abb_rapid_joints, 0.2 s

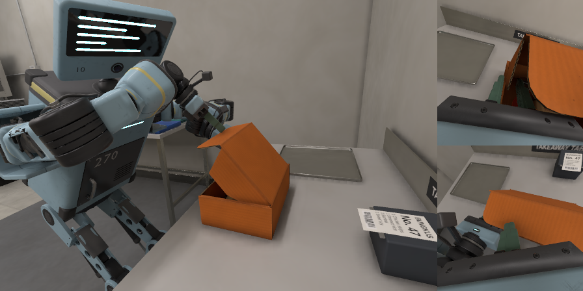R joints 131 16 -75 111 -114 86 64, 508 55 222, 57 34 -75, 52 -86 1, 0. L joints 115 40 -87 130 -161 92 89, 569 136 134, 91 1 -42, 2 -100 1, 26. Torso joints 313. Base. Camera 794 -556 376, -42 86 -30, 91 41 -8
T_ROB_R: MoveAbsJ [131.5,15.6,-74.8,111.0,-113.9,85.6,63.9], vmax, fine, tool0;
T_ROB_R: g_MoveTo 0.0;
T_ROB_L: MoveAbsJ [115.5,39.6,-86.8,130.4,-160.7,92.0,88.8], vmax, fine, tool0;
T_ROB_L: g_MoveTo 26.3;
Set_torso [312.9];
Set_base [0.0,0.0,0.0];

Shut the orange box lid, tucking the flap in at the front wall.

T_ROB_R: MoveAbsJ [131.4,15.5,-74.9,110.7,-113.9,85.5,63.7], vmax, fine, tool0;
T_ROB_R: g_MoveTo 0.3;
T_ROB_L: MoveAbsJ [115.9,40.7,-85.7,134.5,-159.1,94.6,88.8], vmax, fine, tool0;
Set_base [0.0,-0.1,0.0];
